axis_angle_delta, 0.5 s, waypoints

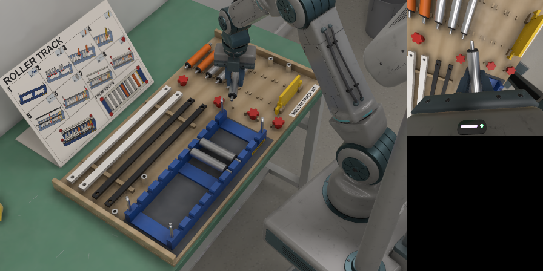R 532 -50 955, 0 0 -100, -79 -62 0, 24. Base. Camera -303 790 2088, 50 -42 -76, -68 -73 -4

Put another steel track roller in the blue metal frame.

position: -7.0 16.7 1.2; rotation: 0.00 0.01 1.00 36.6; gripper: 0.0
base: 0.0 0.0 0.0
